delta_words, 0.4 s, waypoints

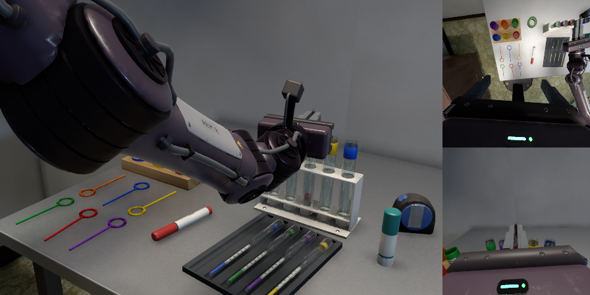R 160 250 759, 44 0 90, 90 -1 -44, 5. L -161 -18 816, 0 100 0, 70 0 -71, 110. Camera 449, 0 37 93, 100 0 0

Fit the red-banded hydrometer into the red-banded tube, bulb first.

R down 8 ccw 1 close 1 L right 0 tipaway 0
